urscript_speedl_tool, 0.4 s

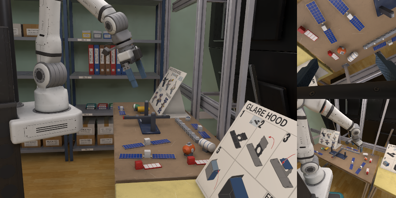R -33 139 990, 39 92 6, 25 -17 95, 110. Base. Camera 429, 0 21 98, 100 -2 0

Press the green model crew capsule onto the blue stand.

speedl(in_tool([0.002, -0.002, 0.001, 0.00, 0.00, 0.00]), a=5)
rq_move(0)
set_base([0.021, -0.005, 0.072])
